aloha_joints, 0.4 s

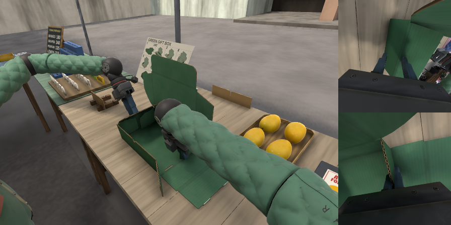R joints 99 47 -99 128 78 -82 82, 642 -125 17, 26 0 -97, 0 -100 0, 3. L joints 98 62 -93 126 113 -60 58, 615 156 87, 0 -59 -81, 0 -81 59, 40. Torso joints 460. Base. Camera 298 -484 513, 53 66 -53, 76 -65 -5
[1.711, 1.089, -1.627, 2.191, 1.974, -1.039, 1.015, 0.37, 1.729, 0.816, -1.725, 2.231, 1.367, -1.432, 1.436, 0.02, 0.460, 0.000, 0.000, 0.000]

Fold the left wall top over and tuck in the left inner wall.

[1.803, 0.940, -1.687, 2.187, 1.833, -1.234, 1.213, 0.38, 1.716, 0.811, -1.737, 2.230, 1.347, -1.422, 1.435, 0.00, 0.458, 0.000, 0.000, 0.000]
